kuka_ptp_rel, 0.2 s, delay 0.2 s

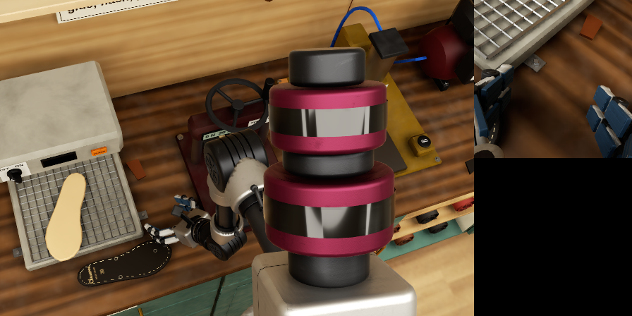R joints -4 84 109 -21 -60 -6, 515 111 15, 65 36 -67, 48 -88 0, 100. Torso joints 305. Camera -44 294 1430, 41 -26 -87, -35 -93 11

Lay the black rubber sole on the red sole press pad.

PTP_REL {A1 -0.31, A2 0.75, A3 2.85, A4 0.82, A5 -3.42, A6 -1.27}
